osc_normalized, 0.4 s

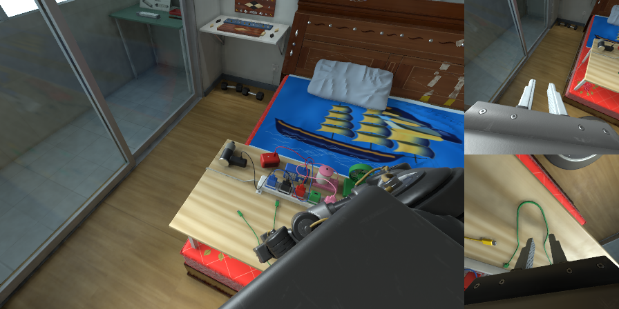R 280 -304 799, 30 -10 -95, 9 99 -8, 29. L 573 327 1147, 65 -44 -62, -66 -72 -19, 25. Base. Head -35 48. Camera 114 -45 1601, 55 -38 -74, -57 -82 0

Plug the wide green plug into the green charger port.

[0.108, -0.128, 0.151, -0.304, -0.006, 0.770, 0.47, 0.000, 0.000, 0.000, 0.000, 0.000, 0.000, 0.54, 0.000, 0.000, 0.000, 0.000, 0.000]
